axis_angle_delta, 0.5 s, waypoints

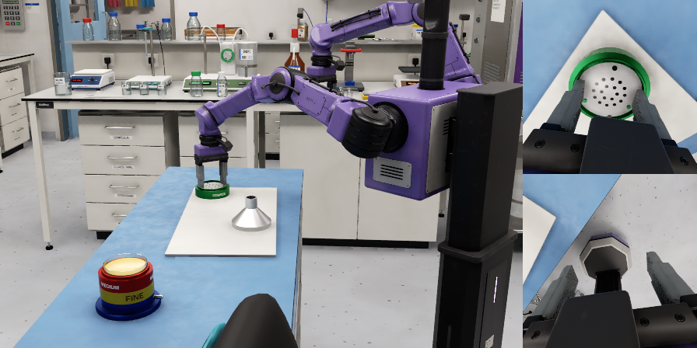R 508 -123 269, 0 0 -100, 0 -100 0, 94. L 660 219 47, -1 0 -100, -29 -96 0, 65. Camera -724 1392 606, 68 -68 -28, -71 -70 -1

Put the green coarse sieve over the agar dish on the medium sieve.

right position: 0.0 0.0 0.0
left position: 0.0 0.0 3.3; rotation: -0.87 0.42 0.24 0.1; gripper: 7.2
